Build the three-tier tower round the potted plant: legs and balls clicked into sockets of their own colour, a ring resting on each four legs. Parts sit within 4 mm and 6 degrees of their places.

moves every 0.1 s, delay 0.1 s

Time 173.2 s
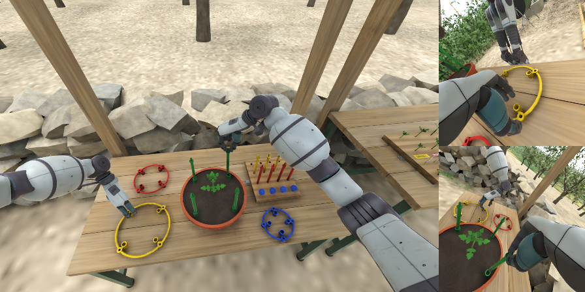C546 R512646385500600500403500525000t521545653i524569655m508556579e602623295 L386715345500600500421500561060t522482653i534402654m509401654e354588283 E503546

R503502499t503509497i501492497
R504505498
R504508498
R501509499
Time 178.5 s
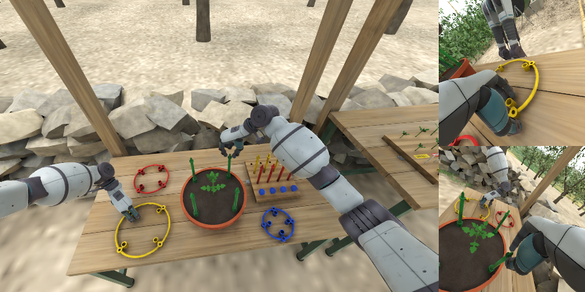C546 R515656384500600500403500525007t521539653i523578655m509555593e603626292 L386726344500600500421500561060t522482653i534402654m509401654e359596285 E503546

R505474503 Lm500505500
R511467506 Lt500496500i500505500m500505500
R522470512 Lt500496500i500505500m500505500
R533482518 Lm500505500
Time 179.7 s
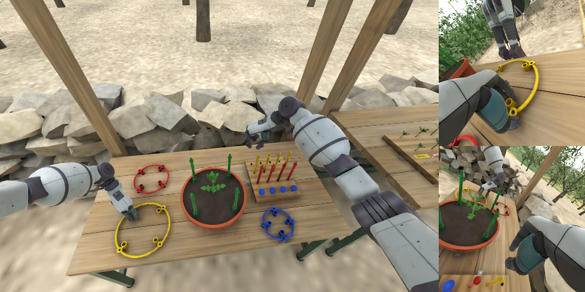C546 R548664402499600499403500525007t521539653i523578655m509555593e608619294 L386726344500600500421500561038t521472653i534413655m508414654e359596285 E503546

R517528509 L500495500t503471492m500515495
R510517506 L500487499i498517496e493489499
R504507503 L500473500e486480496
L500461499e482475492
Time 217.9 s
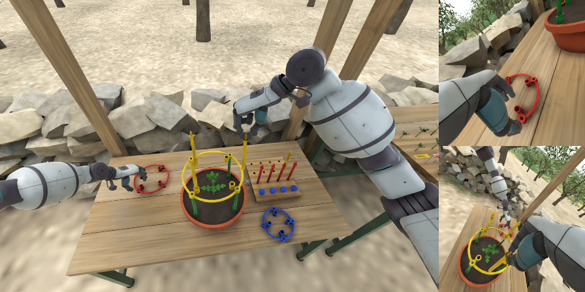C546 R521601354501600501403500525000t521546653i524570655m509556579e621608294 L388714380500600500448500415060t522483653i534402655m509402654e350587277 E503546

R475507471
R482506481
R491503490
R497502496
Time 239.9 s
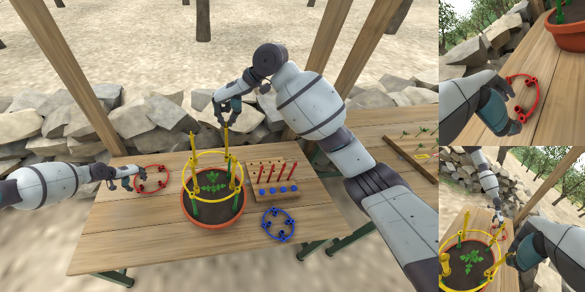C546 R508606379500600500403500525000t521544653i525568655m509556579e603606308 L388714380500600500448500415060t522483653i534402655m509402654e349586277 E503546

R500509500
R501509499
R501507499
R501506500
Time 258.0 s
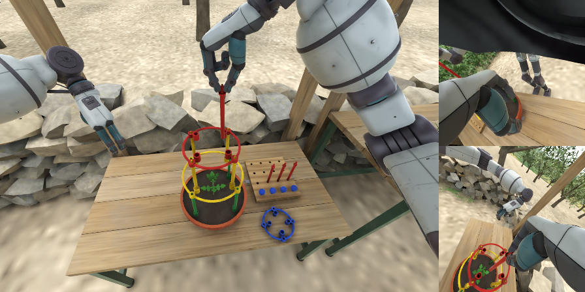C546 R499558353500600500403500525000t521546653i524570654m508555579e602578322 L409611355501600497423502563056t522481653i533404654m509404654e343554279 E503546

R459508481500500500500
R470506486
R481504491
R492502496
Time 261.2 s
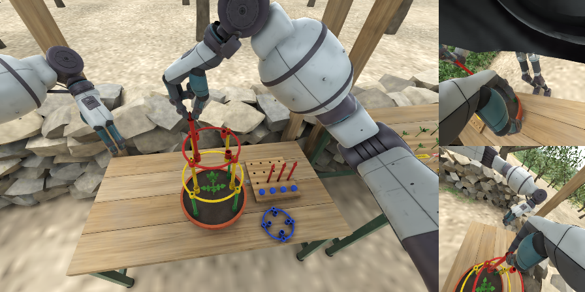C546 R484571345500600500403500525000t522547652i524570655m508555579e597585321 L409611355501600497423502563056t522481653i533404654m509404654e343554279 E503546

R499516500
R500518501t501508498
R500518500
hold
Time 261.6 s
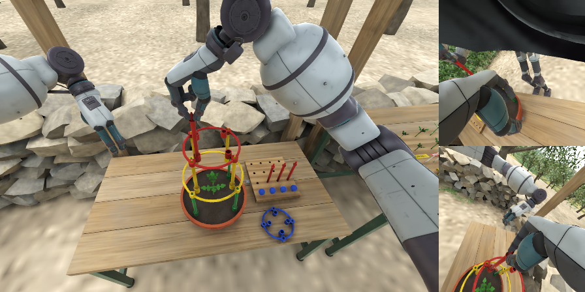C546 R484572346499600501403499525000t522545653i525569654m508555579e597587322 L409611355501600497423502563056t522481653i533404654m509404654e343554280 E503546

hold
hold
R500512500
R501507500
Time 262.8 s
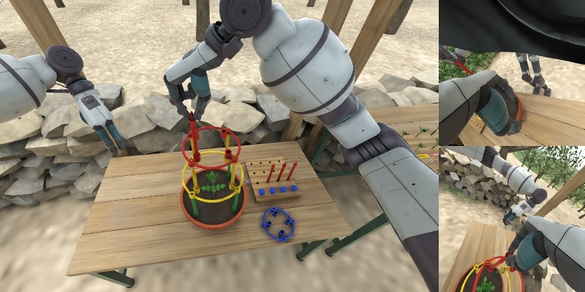C546 R484570345500600500403500525000t521543653i525571654m508555579e597585322 L409610355501600498423502563056t522481653i533404654m509404654e343554279 E503546

Rt500497500i499504500
Rt500497500m500500501
Rt500498501i499503501m500499506
R500500500i499503501m500499505
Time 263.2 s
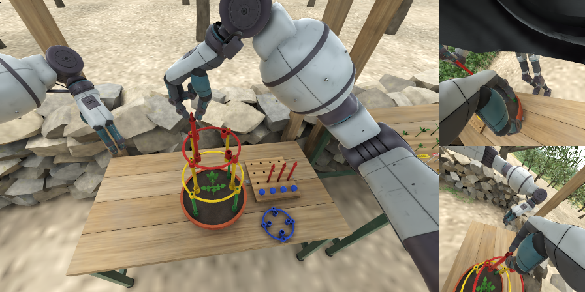C546 R484570344500600500403500525005t521540653i524575654m508555579e597585322 L409610355501600498423502563056t522481653i533404654m509404654e343554279 E503546

R500494500t501499500m500499509
R501487501i500501500
R505475504t500499500m500501505
R512468507m500500503
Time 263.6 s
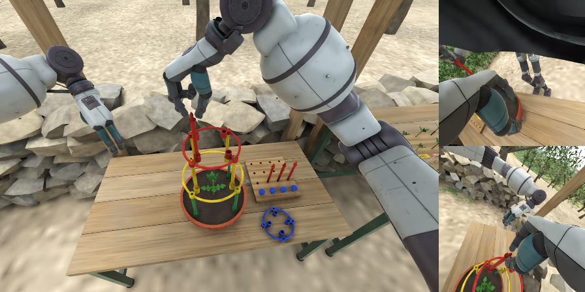C546 R484567345500600500403500525006t522539653i523577655m509554589e596581323 L409610355501600498423502563056t522481653i533404654m509404654e343554279 E503546

R524471513m500500503
R535485518
R543503523m500501502
R547518525
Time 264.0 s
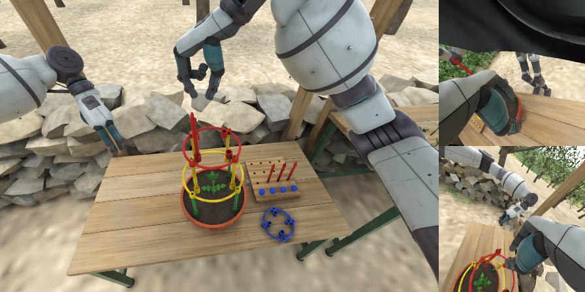C546 R495557350500600500403500525007t521538653i524577655m509554592e604577321 L409611355501600497423502563056t522481653i533404654m509404654e343554279 E503546

R545531525m500500501
R541537523
R537541520
R535544518
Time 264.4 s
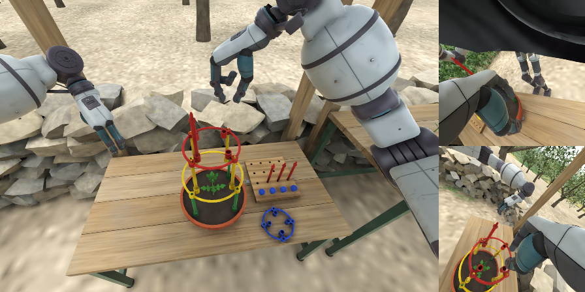C546 R513570360500600500403500525008t521538653i524577655m509554593e616586311 L409611355501600498423502563056t522481653i533404654m509404654e342554279 E503546

R533547517500500500500
R532548517
R530549517
R529550516
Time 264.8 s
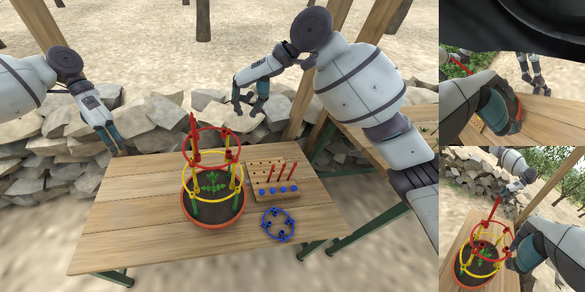C546 R527589367500600500403500525008t521538653i524577655m509554593e624595300 L409611355501600498423502563056t522481653i533404654m509404654e343554279 E503546

R528551515
R528551514
R527551514
R527552514
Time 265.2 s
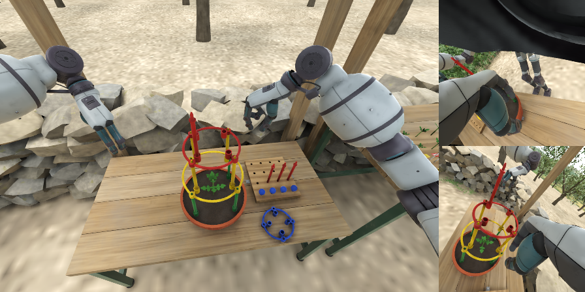C546 R538610373500600500403500525008t521538653i524577655m509554593e629602291 L409611355501600498423502563056t522481653i533404654m509404654e343554279 E503546

R526552514
R525552513
R525552513
R526553513
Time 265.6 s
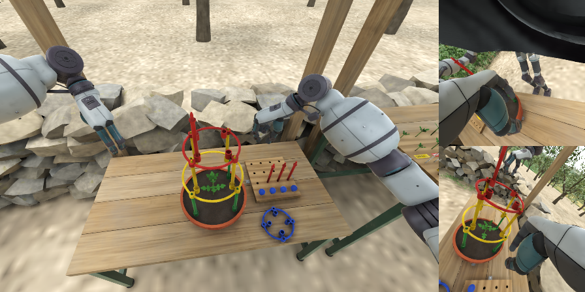C546 R549631379500600500403500525008t521538653i524577655m509554593e631608284 L409611355501600498423502563056t522481653i533404654m509404654e343554279 E503546

R526552513
R526552513
R526552513
R526551513
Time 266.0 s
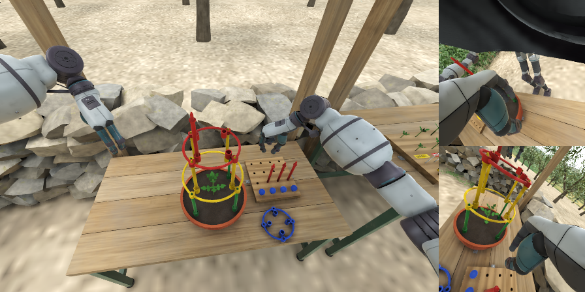C546 R560653384500600500403500525008t521538653i524577655m509554593e629614280 L409611355501600498423502563056t522481653i533404654m509404654e343554279 E503546

R525547512
R523540511
R517528508
R511518505
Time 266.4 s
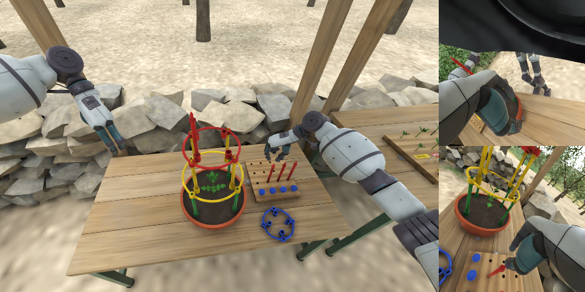C546 R570671389500600500403500525008t521538653i524577655m509554593e627617280 L409611355501600498423502563056t522481653i533404654m509404654e343554279 E503546

R504508502
R501503500
hold
R500500500
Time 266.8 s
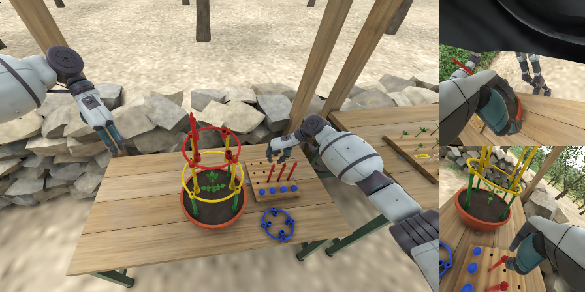C546 R572674390500600500403500525008t521538653i524577655m509554593e626617280 L409611355501600497423502563056t522481653i533404654m509404654e343554279 E503546

hold
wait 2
R500503500
R500507500
R500513500
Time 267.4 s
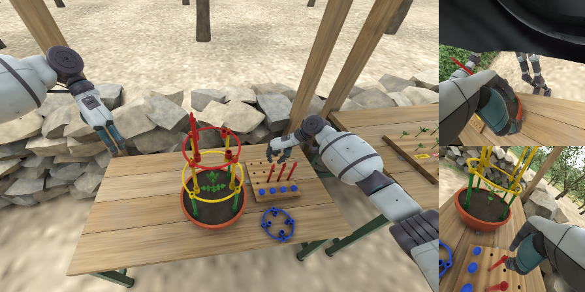C546 R572675390500600500403500525008t521538653i524577655m509554593e626618280 L409611355501600497423502563056t522481653i533404654m509404654e343554279 E503546

R500516501
R500514501
R500510500
R500505500
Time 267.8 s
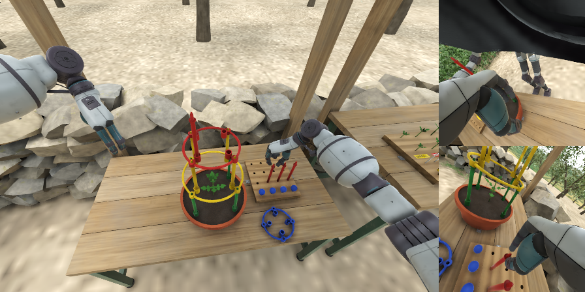C546 R572681390500600500403500525008t521538653i524577655m509554593e624619280 L409611355501600497423502563056t522481653i533404654m509404654e343554279 E503546

hold
hold
Rt500502500i500499500
Rt500506500i500496500
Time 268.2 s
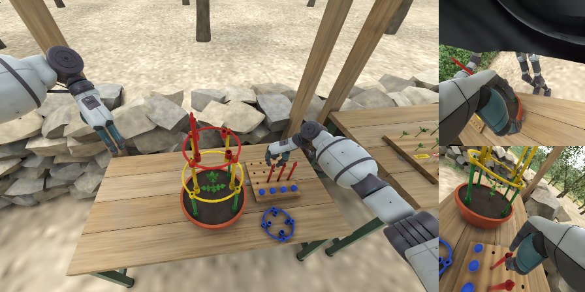C546 R572681390500600500403500525007t521538653i524577655m509554593e624619280 L409611355501600497423502563056t522481653i533404654m509404654e343554279 E503546

hold
Rt500505500i501495500
Rt500505500i501495500
Rt500505500
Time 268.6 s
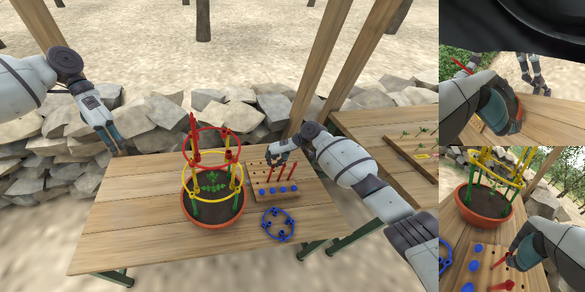C546 R572681390500600500403500525000t521545654i524572655m509554593e624619280 L409611355501600497423502563056t522481653i533404654m509404654e343554279 E503546

Rt500501500i500499500
Rt500504498i500496498m500500499
Rt501507497i501493497m500499496
Rt501509497i501491497
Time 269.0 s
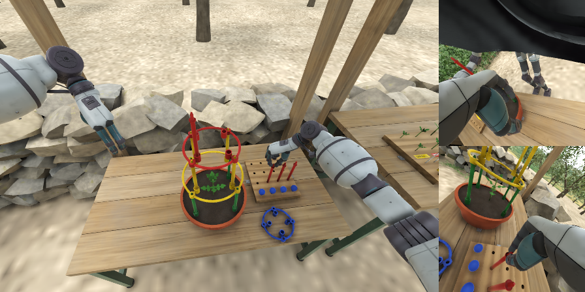C546 R572682390500600500403500525000t521546653i524571654m509554592e624619280 L409611355501600497423502563056t522481653i533404654m509404654e343554279 E503546

R500499500m500500496
R500494500m500500496
R500486500m500500496
R500473500m500500496
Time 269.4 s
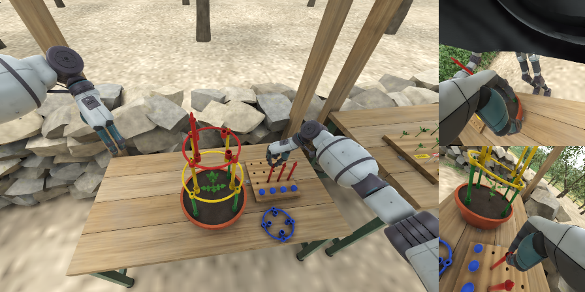C546 R572679390500600500403500525000t521546653i524570655m509554586e625619280 L409611355501600497423502563056t522481653i533404654m509404654e343554279 E503546

R498461500e512486503
R494451500m500500496
R489447499
R484445499m500500496
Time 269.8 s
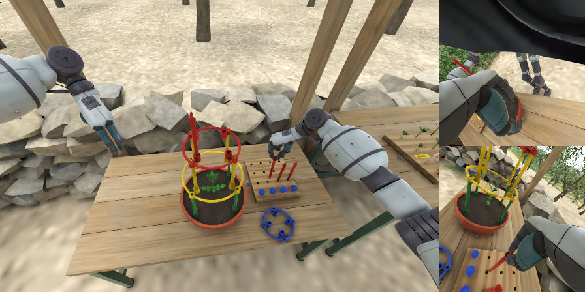C546 R570660390501600501403500525000t521546653i524570655m509554582e629613281 L409610355501600497423502563056t522481653i533404654m509404654e343554279 E503546

R481446500
R479446501m500501498
R478447501
R477447501
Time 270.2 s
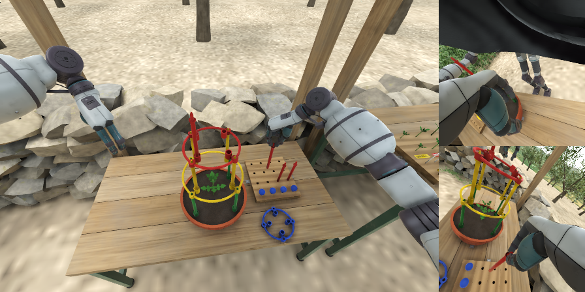C546 R562638390501600501403500525000t521546653i524570655m509555579e629607287 L409611355501600497423502563056t522481653i533404654m509404654e343554279 E503546

R477447501
R477447501e494481520
R477448502e493480521
R476448502e490480523
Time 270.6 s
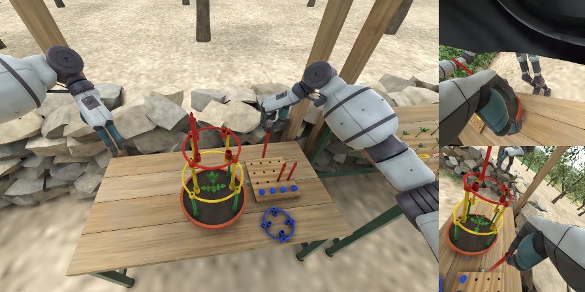C546 R552616391500600501403500525000t521546653i524570655m509555579e627600295 L409610355501600497423502563056t522481653i533404654m509404654e343554279 E503546

R475449502e487480524
R475448503
R474448503
R473450502
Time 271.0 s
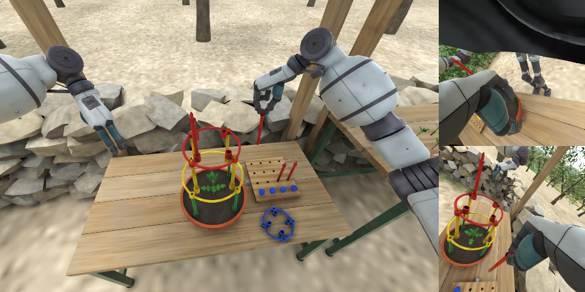C546 R542595392500600500403500525000t521546653i524570655m509555579e621591305 L409611355501600497423502563056t522481653i533404654m509404654e343554279 E503546

R472451501
R471451500
R468453499
R465455497
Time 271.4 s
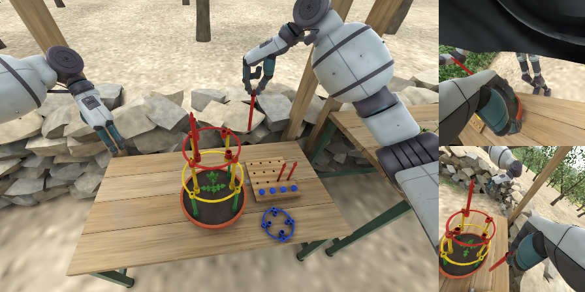C546 R529575392500600500403500525000t521546653i524570655m509555579e612582315 L409611355501600497423502563056t522481653i533404654m509404654e343554279 E503546

R461459494
R456465490
R452473486
R450481481
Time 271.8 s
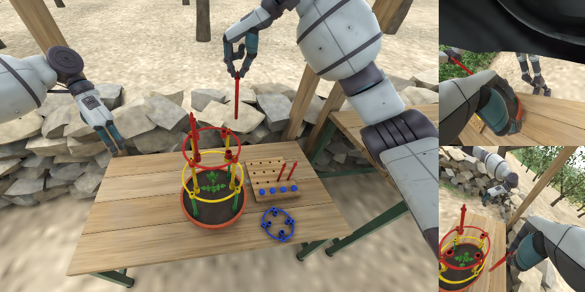C546 R512560388500600500403500525000t521546653i524570655m509555579e601574323 L409611355501600497423502563056t522481653i533404654m509404654e343554279 E503546

R450490477
R450498475
R451504474e478502508
R455507474
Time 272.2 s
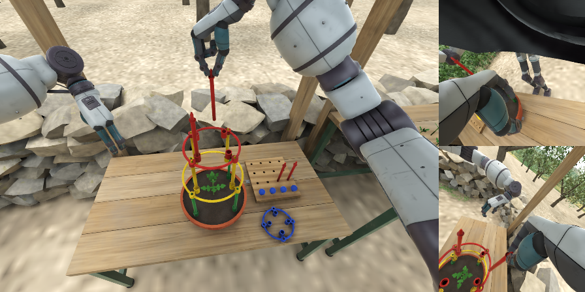C546 R491558378500600500403500525000t521546653i524570655m509555579e591573327 L409611355501600497423502563056t522481653i533404654m509404654e343554279 E503546

R462508477
R473507483
R484505489
R493502495
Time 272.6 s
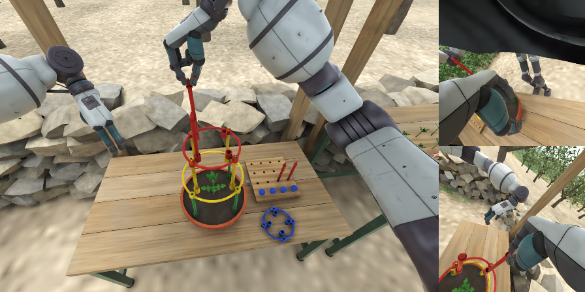C546 R479561371500600500403500525000t521546653i524570655m509555579e585575329 L409610355501600497423502563056t522481653i533404654m509404654e343554279 E503546

hold
hold
hold
hold
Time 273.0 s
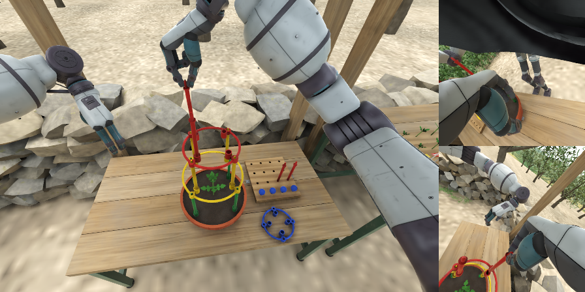C546 R478561370500600500403500525000t521546653i524570655m509555579e585575329 L409610355501600497423502563056t522481653i533404654m509404654e343554279 E503546

hold
hold
R502503500
R503506499
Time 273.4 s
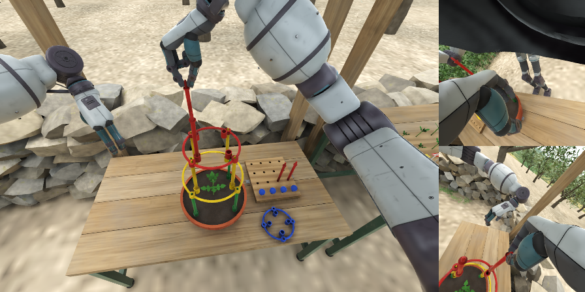C546 R479561370500600500403500525000t521546653i524570655m509555579e585575329 L409610355501600497423502563056t522481653i533404654m509404654e343554279 E503546

R503509499
R501508499
R500508500
R500508500
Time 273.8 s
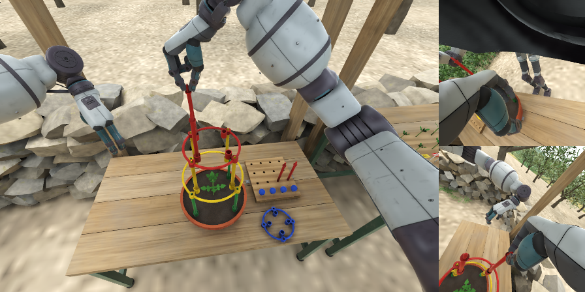C546 R479565370500600500403500525000t521546653i524570655m509555579e586577328 L409610355501600497423502563056t522481653i533404654m509404654e343554279 E503546

R500509500
R501507500
R501504500
hold
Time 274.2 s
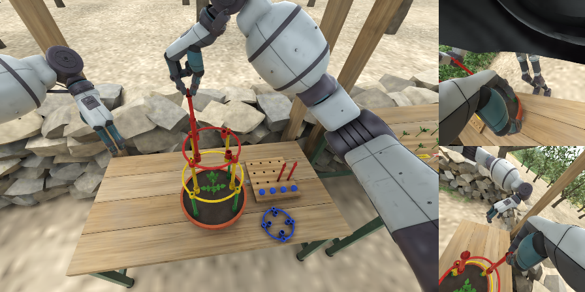C546 R480568370500600500403500525000t521546653i524570655m509555579e587579327 L409610355501600497423502563056t522481653i533404654m509404654e343554279 E503546

hold
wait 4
R502503499
R503506499
R504509499
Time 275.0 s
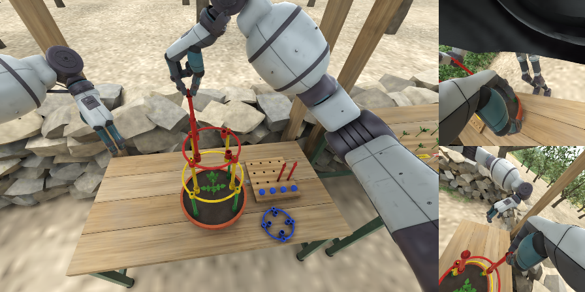C546 R480568370500600500403500525000t521546653i524570655m509555579e588580326 L409610355501600497423502563056t522481653i533404654m509404654e343554279 E503546

R503511500
R502512500
R501514500
R500516501
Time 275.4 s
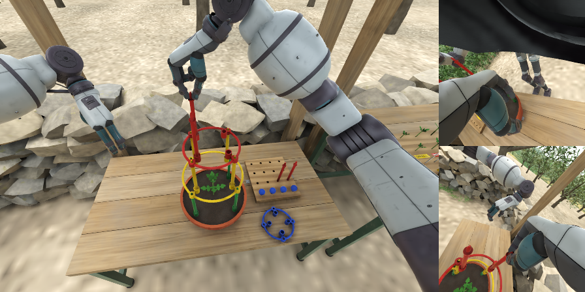C546 R481571370499600501403499525000t521546653i524570654m509555579e589582326 L409610355501600498423502563056t522481653i533404654m509404654e343554279 E503546

R500518501
hold
hold
hold
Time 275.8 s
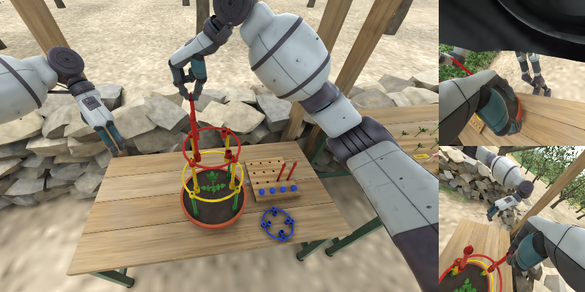C546 R481572371498600501403498525000t520546653i524570654m509555579e589583326 L409611355501600497423502563056t522481653i533404654m509404654e343554280 E503546

hold
R500513501
R500507501
R500502501
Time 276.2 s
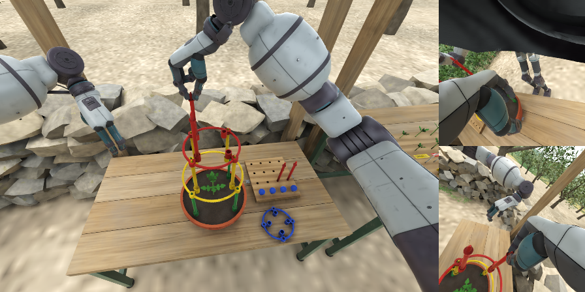C546 R481571370499600501403499525000t520546653i524570654m509555579e589582326 L409611355501600497423502563056t522481653i533404654m509404654e343554279 E503546

R500498501t501506498i501494498m500501499
Rt500502499i500498499m500501500
R500498500t499500500i500500499m500499500
Rt500499500i500501500m500499501
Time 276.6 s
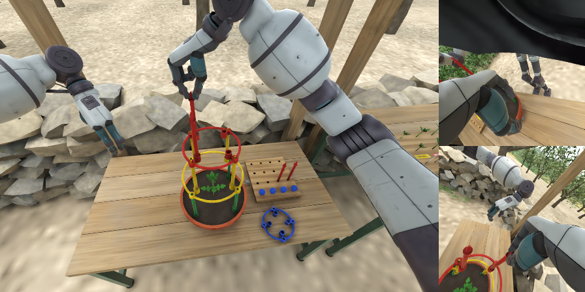C546 R481571369500600500403500525000t520545653i524571654m509555579e589581325 L409610355501600497423502563056t522481653i533404654m509404654e343554278 E503546

Ri500501500
Ri500501500
Rt500498500i499503500
Rt500495500i499505500m500500502
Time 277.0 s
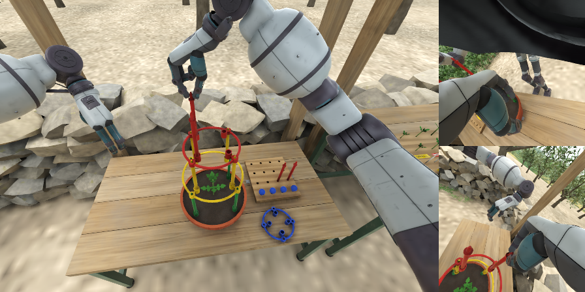C546 R481570370500600500403500525000t520544653i524573654m509555580e589581326 L409610355501600498423502563056t522481653i533404654m509404654e343554279 E503546

Rt501495500m500497505
Rm500499508
R500500500t501498500i500502501m500500505
R500495500m500500504
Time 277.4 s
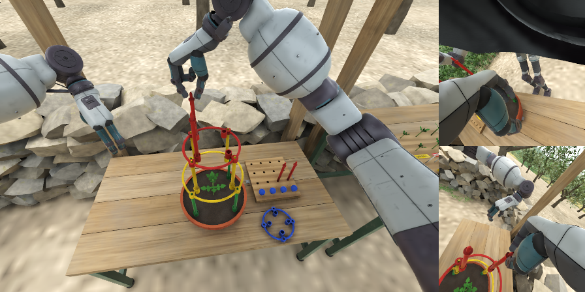C546 R481570370500600500403500525006t521539653i524577654m509553587e589581326 L409610355501600498423502563056t522481653i533404654m509404654e343554279 E503546

R501488500m500500503
R505476501
R511468503m500500503
R522469506m500500503
